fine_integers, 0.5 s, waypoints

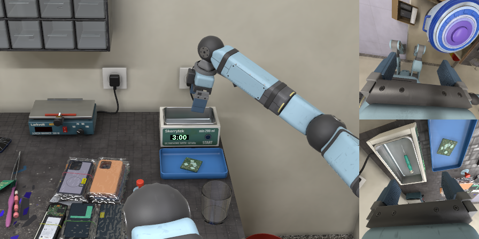R 384 -965 941, 17 -5 -98, 5 100 -4, 94. L 534 -90 1111, 0 0 -100, 0 -100 0, 94. Camera 546 301 1657, -7 -85 -53, -100 7 3
38388,-96483,94071,695,29668,-710,9373,53389,-9030,111080,31415,20,-12,9400

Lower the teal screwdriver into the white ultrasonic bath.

done
